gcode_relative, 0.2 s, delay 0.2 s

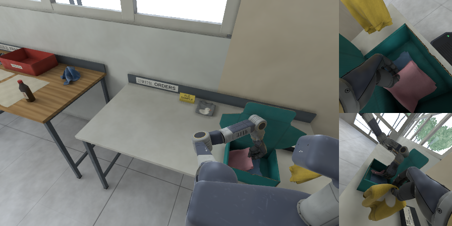R 468 -249 248, 8 39 -92, 17 90 39, 1, tips 15 41 123, 21 56 125, 4 57 125, -13 53 122, -28 55 109. L 503 2 93, -6 30 -95, -1 95 30, 1, tips 16 -41 122, 20 -58 125, 4 -56 125, -12 -53 122, -27 -55 109. Base. Camera -215 272 923, 71 23 -66, 34 -94 4

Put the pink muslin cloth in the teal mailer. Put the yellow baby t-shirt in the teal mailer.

T1 G91 G1 X2.8 Y-0.2 Z-3.7 A-0.6 B-0.1 C0.6 S0.0
T2 G91 G1 X-0.1 Y-11.8 Z-10.4 A-1.6 B-0.2 C0.0 S0.0
